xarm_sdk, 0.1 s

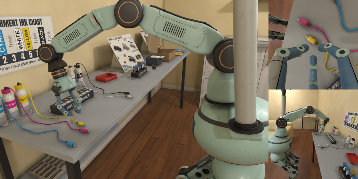R 509 226 63, -35 3 -94, 93 -8 -35, 24, tips 0 -20 146, 17 10 146, -17 10 146. Base. Camera -29 779 431, 40 -84 -36, -91 -42 -2
arm.set_servo_cartesian([509.0, 225.6, 62.6, -159.7, -0.1, 85.3])
arm.set_gripper_position(145)
arm.move_thumb(0.0, -20.1, 146.3)
arm.move_index(17.4, 10.1, 146.4)
arm.move_middle(-17.3, 10.1, 146.4)
base.move(0.0, 0.0, 0.0)

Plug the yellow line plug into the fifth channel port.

arm.set_servo_cartesian([498.4, 227.9, 41.6, -159.6, 0.0, 85.8])
arm.set_gripper_position(147)
arm.move_index(17.6, 10.4, 146.5)
arm.move_middle(-17.6, 10.4, 146.5)
base.move(-0.1, 0.0, 0.0)
